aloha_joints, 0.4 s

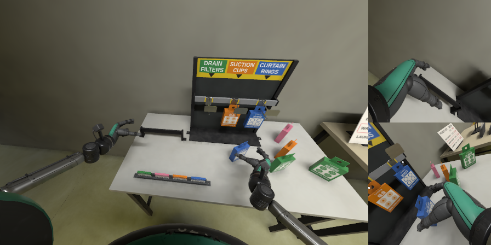R joints -16 45 -28 118 134 59 -14, 436 -264 147, 86 29 -41, 32 -95 -1, 96, tips 15 -12 123, 24 105 124, 6 106 126, -10 40 66, -22 40 59. L joints -8 65 -21 104 138 12 -1, 508 309 189, 60 -71 -38, -76 -65 1, 96, tips 15 12 123, 24 -105 125, 6 -107 125, -10 -40 66, -21 -39 59. Torso joints 408. Base. Head 6 43. Camera 85 8 652, 72 7 -69, 10 -100 0
[-0.131, 1.126, -0.373, 1.813, 2.404, 0.206, -0.016, 1.00, 0.015, 0.012, 0.123, 0.024, -0.105, 0.125, 0.006, -0.107, 0.125, -0.010, -0.040, 0.066, -0.021, -0.039, 0.059, -0.279, 0.777, -0.492, 2.064, 2.344, 1.029, -0.248, 1.00, 0.015, -0.012, 0.123, 0.024, 0.105, 0.124, 0.006, 0.106, 0.126, -0.010, 0.040, 0.066, -0.022, 0.040, 0.059, 0.408, 0.000, 0.000, 0.000, 0.099, 0.751]

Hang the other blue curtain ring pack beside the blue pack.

[-0.132, 1.127, -0.372, 1.813, 2.404, 0.207, -0.016, 1.00, 0.015, 0.012, 0.123, 0.024, -0.105, 0.125, 0.006, -0.107, 0.125, -0.010, -0.040, 0.066, -0.021, -0.039, 0.059, -0.316, 0.841, -0.480, 1.834, 2.105, 0.704, 0.073, 1.00, 0.015, -0.011, 0.124, 0.024, 0.105, 0.124, 0.006, 0.106, 0.125, -0.010, 0.040, 0.066, -0.022, 0.040, 0.060, 0.408, 0.000, 0.000, 0.000, 0.099, 0.750]
